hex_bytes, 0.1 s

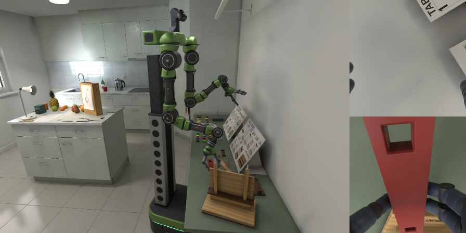R 225 734 1100, 11 92 -38, 99 -11 3, 32, tips 0 -24 144, 12 25 146, -12 25 147. L 562 405 1643, 73 51 -46, -18 79 59, 126, tips 0 75 145, 12 -74 147, -12 -74 147. Base. Camera 1618, -1 32 95, 100 3 0

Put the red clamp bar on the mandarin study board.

7B080F7DB7DF8077D1DCA800800800800800800800800800800800800800800800000800800800800800800800800800800800800
